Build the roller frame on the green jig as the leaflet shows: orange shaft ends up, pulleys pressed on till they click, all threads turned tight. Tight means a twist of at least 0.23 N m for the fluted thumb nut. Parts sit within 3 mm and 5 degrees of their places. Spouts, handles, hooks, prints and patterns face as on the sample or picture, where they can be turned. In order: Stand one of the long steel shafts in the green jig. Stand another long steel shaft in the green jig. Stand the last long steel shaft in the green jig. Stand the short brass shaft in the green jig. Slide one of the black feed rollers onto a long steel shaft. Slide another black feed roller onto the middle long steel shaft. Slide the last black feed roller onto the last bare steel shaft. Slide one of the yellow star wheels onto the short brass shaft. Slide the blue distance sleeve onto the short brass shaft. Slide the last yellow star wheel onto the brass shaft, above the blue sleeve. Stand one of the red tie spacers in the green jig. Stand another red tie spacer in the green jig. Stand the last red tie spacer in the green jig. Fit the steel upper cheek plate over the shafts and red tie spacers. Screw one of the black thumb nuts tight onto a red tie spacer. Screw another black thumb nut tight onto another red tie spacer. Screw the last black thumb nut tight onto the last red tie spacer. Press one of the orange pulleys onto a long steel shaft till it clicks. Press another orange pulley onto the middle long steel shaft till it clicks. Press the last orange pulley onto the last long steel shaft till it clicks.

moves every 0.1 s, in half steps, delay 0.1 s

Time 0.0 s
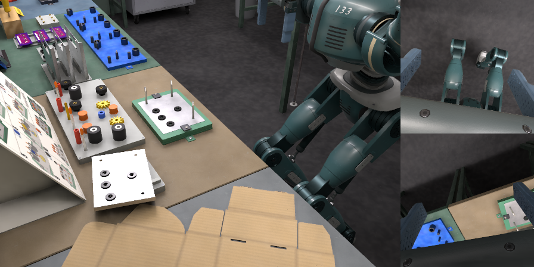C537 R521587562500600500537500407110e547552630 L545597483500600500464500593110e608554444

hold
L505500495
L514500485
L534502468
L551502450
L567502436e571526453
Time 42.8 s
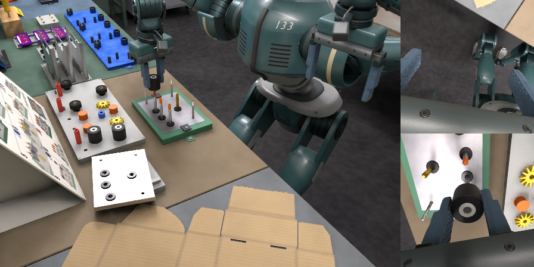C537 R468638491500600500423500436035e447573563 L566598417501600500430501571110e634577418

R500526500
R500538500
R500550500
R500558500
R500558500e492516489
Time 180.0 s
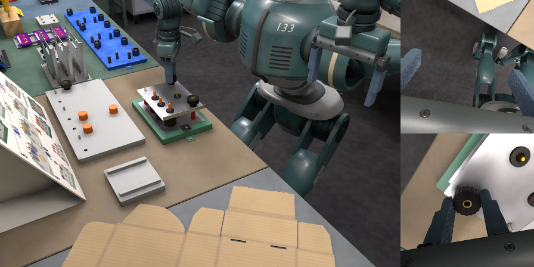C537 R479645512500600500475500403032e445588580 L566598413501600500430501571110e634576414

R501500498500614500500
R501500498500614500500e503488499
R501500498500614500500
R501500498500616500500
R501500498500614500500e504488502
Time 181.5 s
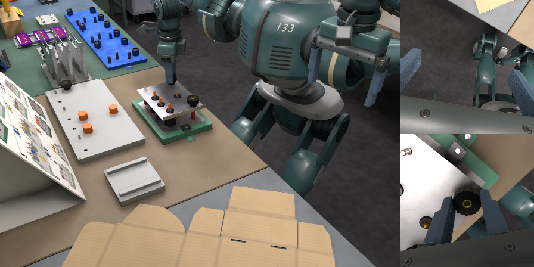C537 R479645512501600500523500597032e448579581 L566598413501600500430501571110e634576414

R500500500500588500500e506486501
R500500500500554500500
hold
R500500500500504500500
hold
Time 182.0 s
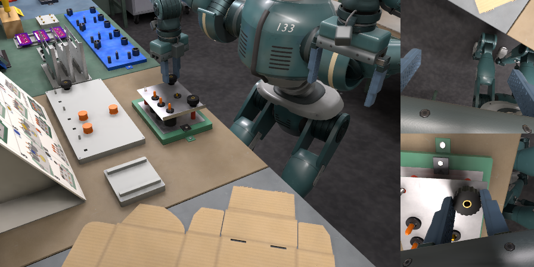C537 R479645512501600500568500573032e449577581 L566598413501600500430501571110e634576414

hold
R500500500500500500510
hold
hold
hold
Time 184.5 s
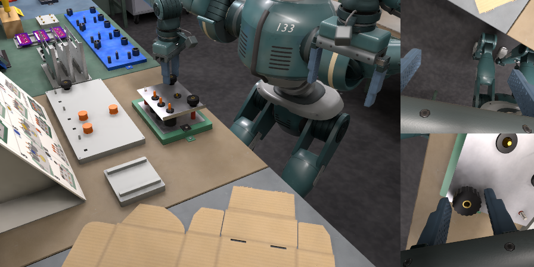C537 R479645512500600500466500406042e445588580 L566598413501600500430501571110e634577414

R500500500500386500500e497506501
R500500500500384500500
R500500500500384500500
R500502500500386500500e498508499
R500500500500386500500
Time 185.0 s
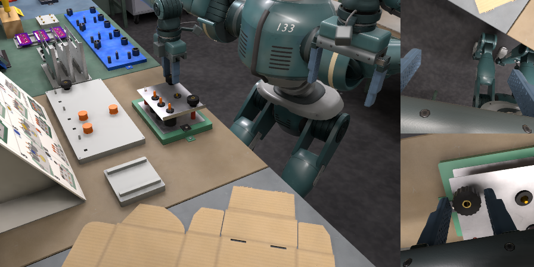C537 R479645512500600500564500423042e444590579 L566598413501600500430501571110e634576414

R500500500500386500500
R500500500500388500500e498506499
R499500502500394500500
R500500500500408500500
R500500500500444500500
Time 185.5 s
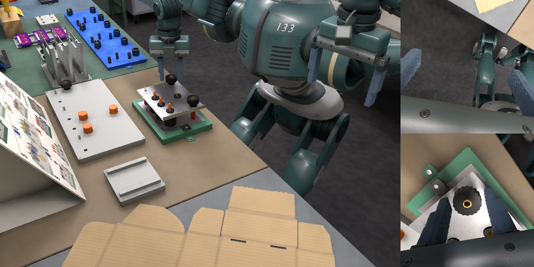C537 R479645512500600500599500512042e444592579 L566598413501600500430501571110e634576414

R500500500
hold
R500500500500500500479
hold
hold
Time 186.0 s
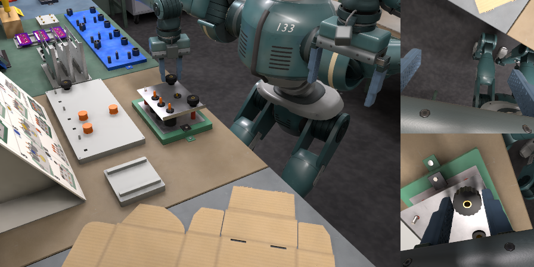C537 R479645512501600500596500528034e443593579 L566598413501600500430501571110e634576414

hold
R500500500500508500500
R500500500500546500500e503492499
R500500500500588500500
R500500500500612500500
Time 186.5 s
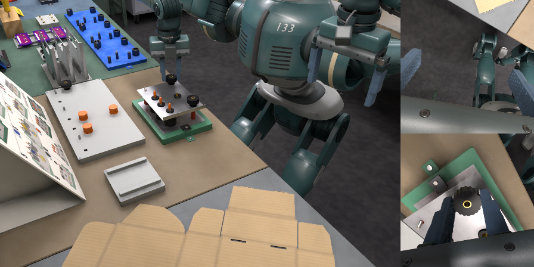C537 R479645512501600500600500506033e444592579 L566598413501600500430501571110e634576414

R500500500500614500500e503490499
R500500500500614500500
R500500500501614498500
R500500500501616498500e504490500
R500500500500616500500
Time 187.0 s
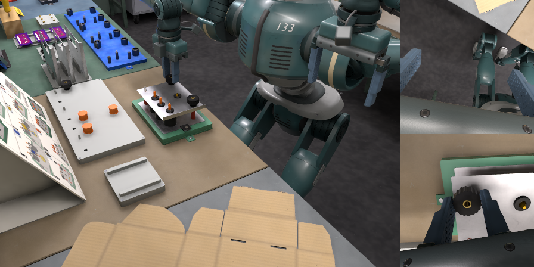C537 R479645512500600500556500417033e444591580 L566598413501600500430501571110e634576414

R500500500500614500500
R500500500501616498500e503492499
R500500500500616500500
R500500500500614500500e504488500
R500500500500614500500
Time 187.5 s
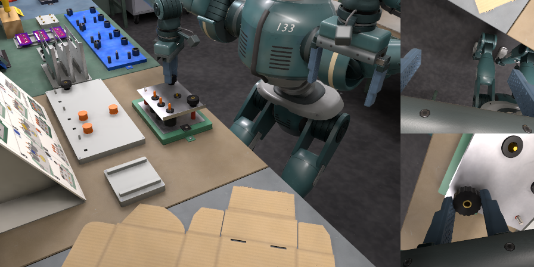C537 R479645512500600500457500410032e445588580 L566598413501600500430501571110e634576414

R500500500500616500500
R500500500500616500500e504488500
R500500500500616500500
R500500500500616500500
R500500500500616500500e504486500
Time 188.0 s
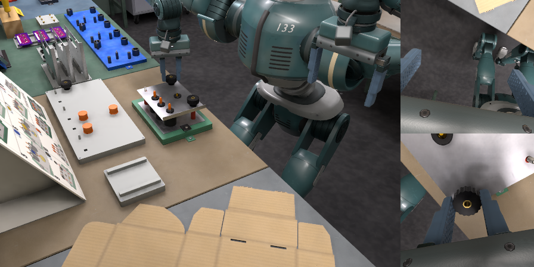C537 R479645512500600500400500492032e446585580 L566598413501600500430501571110e633577414

R500500500500614500500
R500500500500614500500
R500500500500616500500e504488500
R500500500500614500500
R500500500500614500500
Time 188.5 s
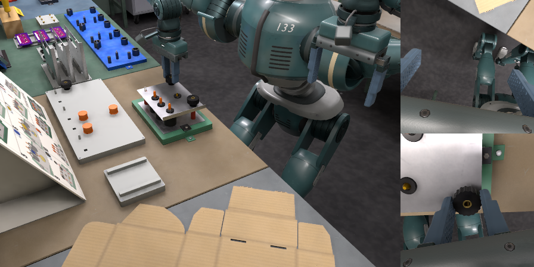C537 R479645512500600500443500582032e447582580 L566598413501600500430501571110e634576414

R500500500500616500500e506486501
R500500500500616500500
R500500500500614500500
R500500500500604500500e506486501
R500500500500588500500
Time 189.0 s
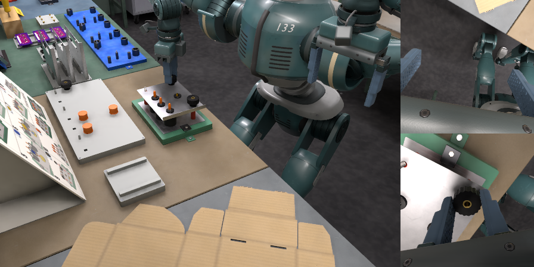C537 R479645512501600500540500591032e448580580 L566598413501600500430501571110e634577414

R500500500500554500500
hold
R500500500500504500500
hold
hold
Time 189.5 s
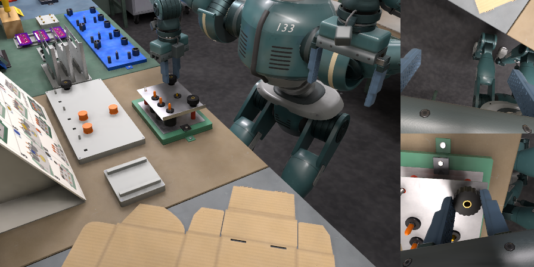C537 R479645512501600500568500573032e449578581 L566598413501600500430501571110e634576414

R500500500500500500510
hold
hold
hold
R500500500500492500500
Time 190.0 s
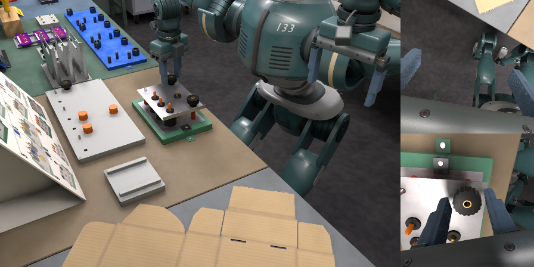C537 R479645512501600500568500573042e449578581 L566598413501600500430501571110e634576414

R500500500500458500500
R500500500500420500500
R500500500500400500500e496510500
R500500500500396500500
R500500500500396500500
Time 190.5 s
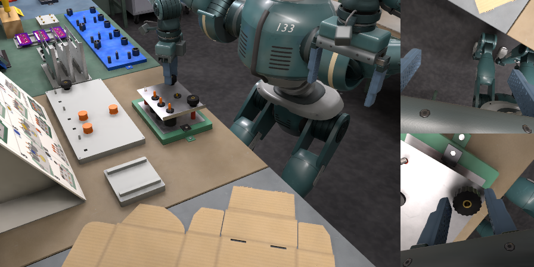C537 R479645512500600500517500598042e448580580 L566598413501600500430501571110e634577414

R500500500500396500500e496510500
R500500500500398500500
R500500500500398500500
R500500500500396500500e496510500
R500500500498396499500
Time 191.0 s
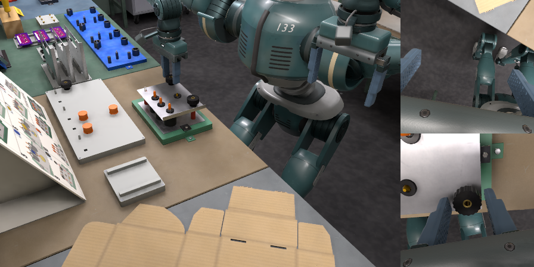C537 R479645513500600500431500572042e447583580 L566598413501600500430501571110e634576414

R500500500498396499500
R500502500500398500500e498506499
R500500500500396500500
R500500500500398500500
R500500500500406500500
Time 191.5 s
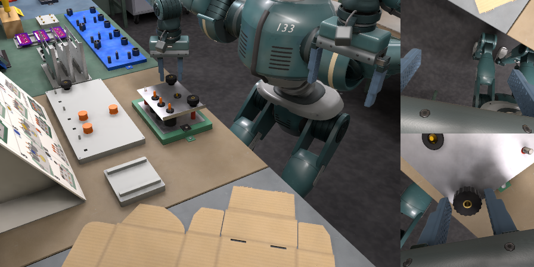C537 R479645512501600500401501487042e446585580 L566598413501600500430501571110e634577414

R500500500500420500500e499502497
R500500500500452500500
hold
R500500500500498500500
R500500500500500500479
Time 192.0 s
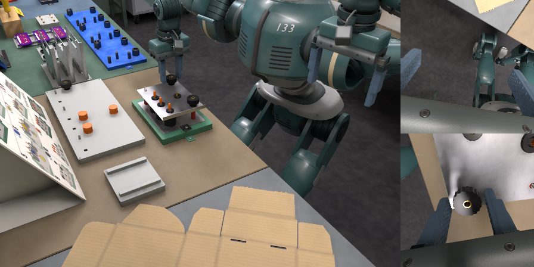C537 R479645512501600500418500443042e445586580 L566598413501600500430501571110e634576414

hold
hold
hold
R500500500500508500500
R500500500500542500500
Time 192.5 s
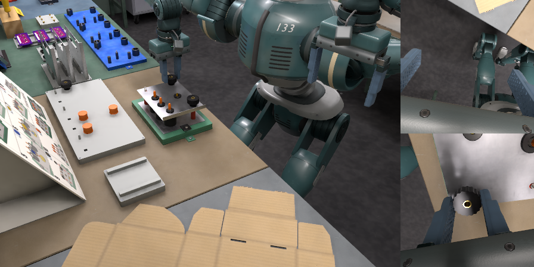C537 R479645512501600500418500443033e445586580 L566598413501600500430501571110e634576414

R500500500500580500500
R500500500500600500500e504488500
R500500500500606500500
R500500500500606500500
R500500500500604500500e504488500
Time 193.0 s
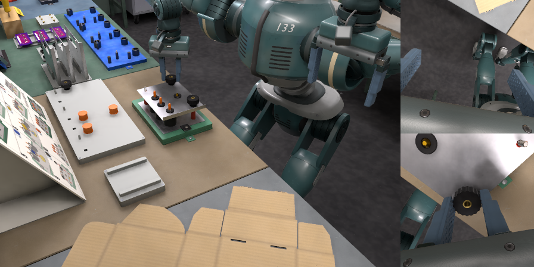C537 R479645512500600500401501516033e446585580 L566598413501600500430501571110e634576414

R500500500500604500500
R500500500500600500500
R500500500500566500500
R500500500500528500500
hold
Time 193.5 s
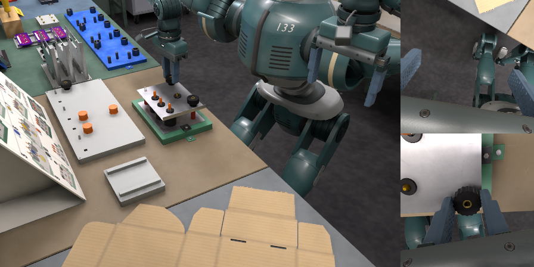C537 R479645512500600500437500578033e447583580 L566598413501600500430501571110e634576414

hold
R500500500500506500510
R500500500500506500509
hold
hold
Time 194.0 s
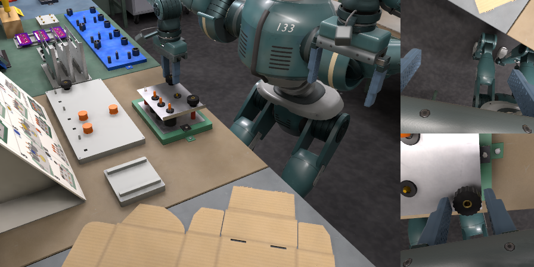C537 R479645512500600500439500579042e447583580 L566598413501600500430501571110e634576414

hold
hold
R500488500
R497474501
R483464502
R470462504500498500500
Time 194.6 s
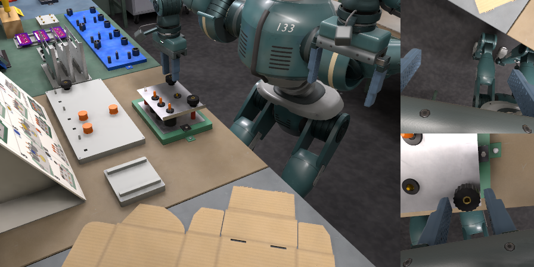C537 R478642513500600500440500580042e447582581 L566598413501600500430501571110e634576414

R473474504500494500500
R483490502500488500500
R483498502503484499500
R475498504503482499500e502502508
R452496508503476499500
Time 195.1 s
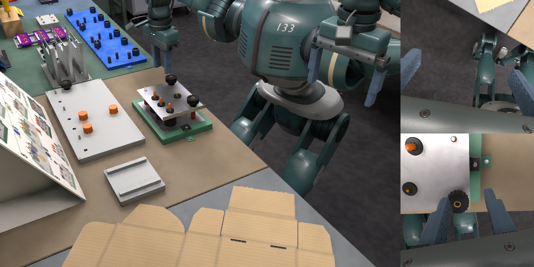C537 R472637513501600501433500574042e448584584 L566598413501600500430501571110e634576414

R431492510503470499500
R416490511503464499500
R411488513504462500503
R408488514504460500500
R406488513503460499500
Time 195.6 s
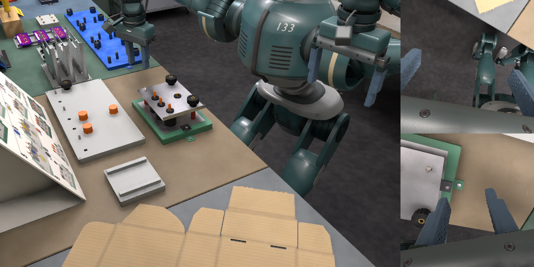C537 R452635516501600503414499551045e448588589 L566598413501600500430501571110e634576414

R406490513503460499500
R408488514504460502500e498498495
R408488514504458502500e499490490
R406488513504458500503
R406488513504460500500
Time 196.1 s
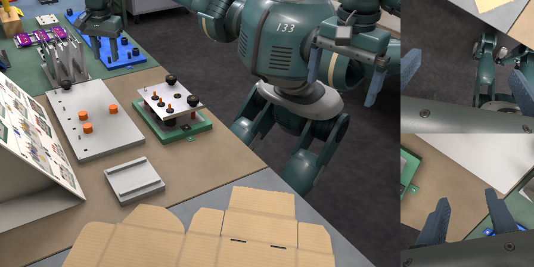C537 R428632519500600506401499516045e448589588 L566598413501600500430501571110e634577414

R407488511503460499500
R409488512503460499500
R409488512504460502500
R415490510504462502500
R426492510502466501500
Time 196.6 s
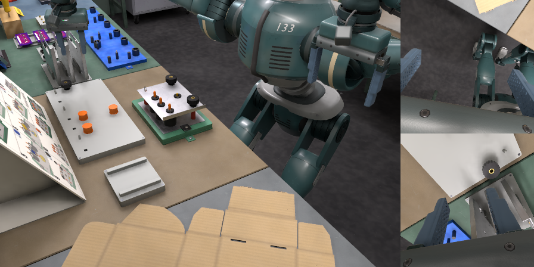C537 R403629523498600509402499481048e445587581 L566598413501600500430501571110e634576414

R447494505502476501500
R467496502502484501500
R484496500
hold
hold
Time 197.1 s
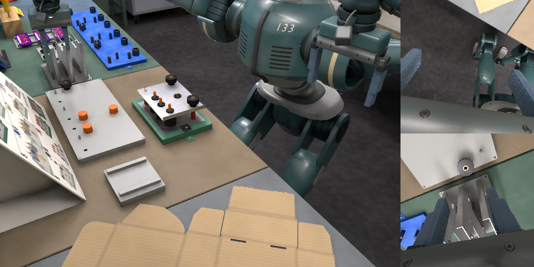C537 R393627524496599510406500465048e444586574 L566598413501600500430501571110e634576414

hold
R500512500
R500526500
R500548500
R500564500
R502572501e499518511
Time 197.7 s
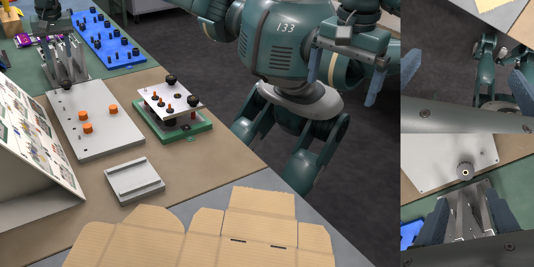C537 R393634524496599510406500465048e443588575 L566598413501600500430501571110e634576414

R500574500
R500574500
R500570500
R500554500500498500500
R500536500500498500494
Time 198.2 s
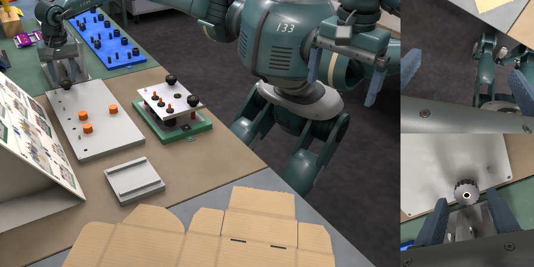C537 R393653524496599510406500465048e443593577 L566598413501600500430501571110e634577414

R500518500
R500508500
R500502500
hold
R500500500498500499460
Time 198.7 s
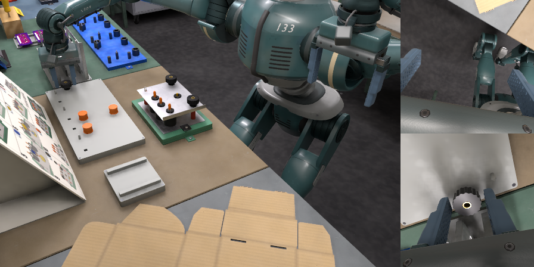C537 R393657524496599510406500465042e442595577 L566598413501600500430501571110e633577414

R500500500498500499460
R500500500500500500466
hold
R500498500
R500488500
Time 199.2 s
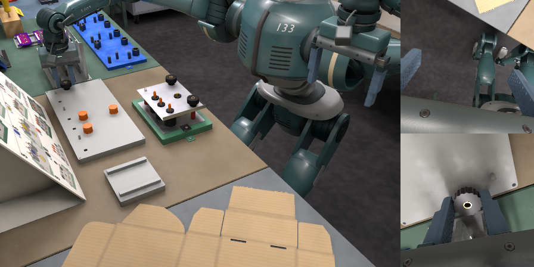C537 R393657524496599509406500465033e442595577 L566598413501600500430501571110e633577414

R502474501
R508456498
R514444496
R517456493500498500500
R520476493500494500500
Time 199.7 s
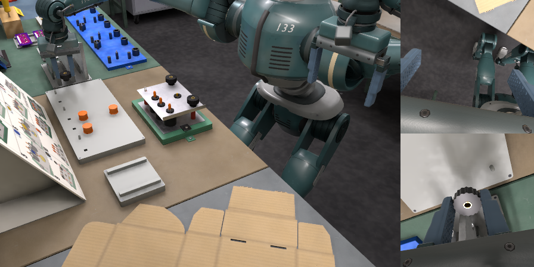C537 R395647523496600509407499464033e443593578 L566598413501600500430501571110e633577414

R520492493500488500500
R520496493500480500500
R534496489500474500500e505494512
R551494482500470500500
R564492478501466498500
